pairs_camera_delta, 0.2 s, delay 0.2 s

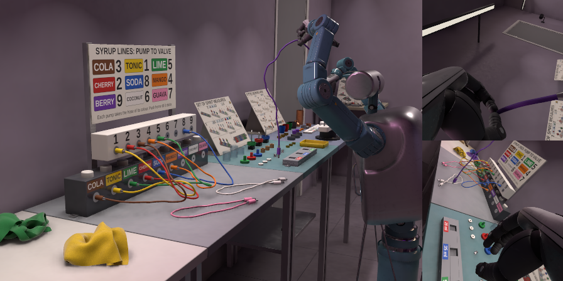R 573 -207 2445, -16 99 6, -87 -11 -48, 24, tips 15 27 124, 24 67 126, 6 66 125. L 347 -403 1966, -46 46 76, -9 82 -56, 0, tips 17 -35 106, 20 -50 108, 6 -45 63. Base. Camera 520, 0 -98 -18

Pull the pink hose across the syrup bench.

R: position x=+0 y=+0 z=+0 thumb thumb_x=+0 thumb_y=+1 thumb_z=+0 index index_x=+0 index_y=-1 index_z=+0 middle middle_x=+0 middle_y=+0 middle_z=+0 | L: position x=-15 y=+0 z=+15 rotation rx=-2.6 ry=-3.5 rz=-6.7 thumb thumb_x=+1 thumb_y=-8 thumb_z=-4 index index_x=+1 index_y=+10 index_z=-7 middle middle_x=+0 middle_y=+0 middle_z=+1 | base forward=+0 left=+0 turn_left=+0.0
